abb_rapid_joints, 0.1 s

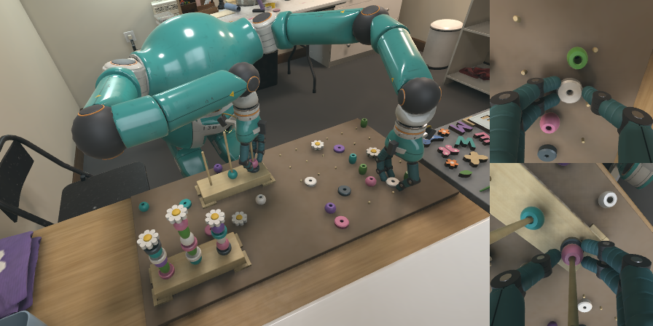R joints 123 53 -76 122 98 -88 -27, 395 -49 73, -1 -1 -100, -55 84 0, 23, tips 0 -21 146, 12 20 147, -12 19 146. L joints 123 56 -93 69 -77 79 26, 646 205 28, 1 0 -100, 98 -21 1, 25, tips 0 21 145, 12 -20 146, -12 -21 146. Torso joints 309. Base. Camera 909 -345 581, -67 35 -65, 55 83 -12
T_ROB_R: MoveAbsJ [122.8,53.2,-76.0,122.2,98.5,-87.6,-27.0], vmax, fine, tool0;
T_ROB_R: g_MoveTo 23.3;
T_ROB_R: Set_thumb [0.0,-21.0,145.8];
T_ROB_R: Set_index [11.5,19.6,146.6];
T_ROB_R: Set_middle [-11.5,19.2,146.5];
T_ROB_L: MoveAbsJ [122.7,56.2,-93.2,69.2,-76.8,79.0,25.8], vmax, fine, tool0;
T_ROB_L: g_MoveTo 24.5;
T_ROB_L: Set_thumb [0.0,21.0,145.4];
T_ROB_L: Set_index [11.5,-20.2,146.2];
T_ROB_L: Set_middle [-11.5,-21.1,146.2];
Set_torso [309.4];
Set_base [0.0,0.0,0.0];

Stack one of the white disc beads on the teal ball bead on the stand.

T_ROB_R: MoveAbsJ [122.8,53.2,-75.9,122.2,98.5,-87.6,-27.1], vmax, fine, tool0;
T_ROB_R: g_MoveTo 27.5;
T_ROB_R: Set_thumb [0.0,-22.5,145.9];
T_ROB_R: Set_index [11.5,22.0,146.7];
T_ROB_R: Set_middle [-11.5,21.5,146.5];
T_ROB_L: MoveAbsJ [122.4,56.0,-93.3,69.1,-76.8,78.9,25.7], vmax, fine, tool0;
T_ROB_L: g_MoveTo 9.9;
T_ROB_L: Set_thumb [0.0,15.7,143.9];
T_ROB_L: Set_index [11.5,-15.7,145.0];
T_ROB_L: Set_middle [-11.5,-16.0,145.0];
Set_base [-0.1,0.2,0.0];
